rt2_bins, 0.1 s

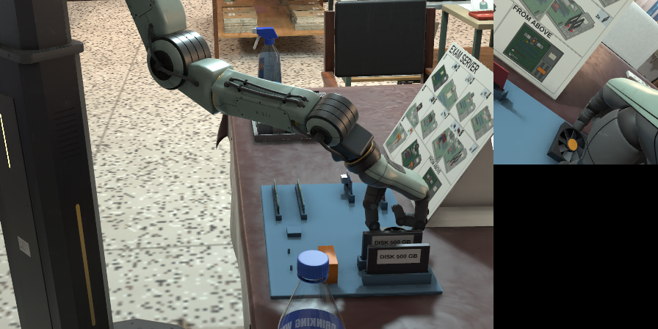R 264 -589 798, 2 -2 -100, 72 -69 3, 31, tips 19 21 149, 20 89 150, 8 52 89, -13 48 80. Base. Camera -669 -1157 1398, 64 66 -40, 71 -70 -2

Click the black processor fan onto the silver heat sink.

0 128 128 128 128 128 128 222 129 141 126 130 116 126 128 128 127 128 128 127 128 128 128
